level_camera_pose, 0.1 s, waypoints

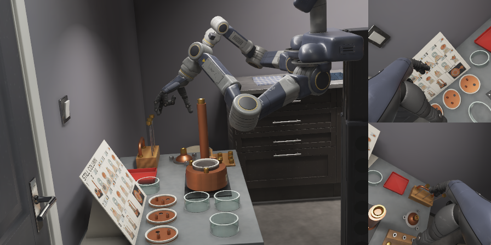R 38 293 2064, 0 100 0, -99 0 16, 96, tips 15 -12 123, 23 106 124, 6 106 125, -10 39 67, -21 38 60. L -64 364 1635, 0 100 0, 99 0 -16, 96, tips 15 12 123, 23 -106 124, 6 -106 125, -10 -40 66, -22 -39 60. Base. Camera 753, -2 24 97, 100 8 0
R510573766500600500401500516096t500500500i500500500m500500500r500500500l500500500 L484591659500600500599500484096t500500500i500500500m500500500r500500500l500500500 B500500500

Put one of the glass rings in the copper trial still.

Ri499500500m499500500l500501499 L484591658500600500599500484096i499500500 B480576337
